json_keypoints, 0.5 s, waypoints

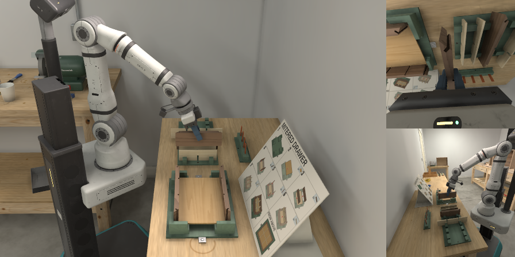R 287 -305 995, 33 -24 -91, 60 80 1, 15. Camera -509 -1266 1717, 55 68 -48, 78 -62 1
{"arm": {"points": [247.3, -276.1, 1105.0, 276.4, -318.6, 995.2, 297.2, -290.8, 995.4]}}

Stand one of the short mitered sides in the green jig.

{"arm": {"points": [131.1, -430.1, 1115.7, 164.3, -466.1, 1005.7, 176.4, -450.2, 1005.9]}}
